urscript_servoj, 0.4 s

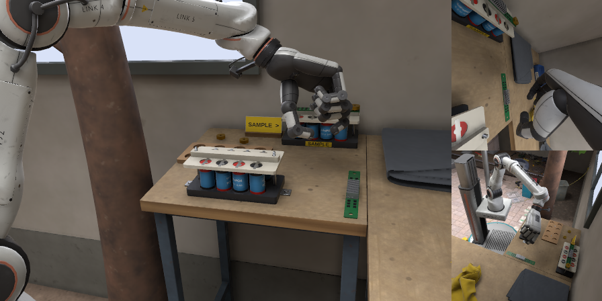R joints 39 18 87 -71 72 17, 426 -525 130, -52 -23 -82, 39 -92 0, 22, tips 23 35 155, 24 95 157, 9 62 106, -14 57 94, -30 56 85. Torso joints 363. Base. Camera -345 -410 438, 91 11 -39, 9 -99 -7
servoj([0.6826, 0.3198, 1.5165, -1.2466, 1.2532, 0.2893])
rq_move(214)
set_thumb([0.023, 0.035, 0.155])
set_index([0.024, 0.095, 0.157])
set_middle([0.009, 0.062, 0.106])
set_ring([-0.014, 0.057, 0.094])
set_little([-0.030, 0.056, 0.085])
set_torso([0.363])
set_base([0.000, 0.000, 0.0000])

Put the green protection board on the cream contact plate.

servoj([0.7411, 0.4937, 1.3159, -1.2582, 1.4073, 0.3783])
rq_move(221)
set_thumb([0.024, 0.038, 0.155])
set_index([0.024, 0.094, 0.157])
set_middle([0.009, 0.063, 0.106])
set_ring([-0.014, 0.057, 0.093])
set_little([-0.030, 0.055, 0.085])
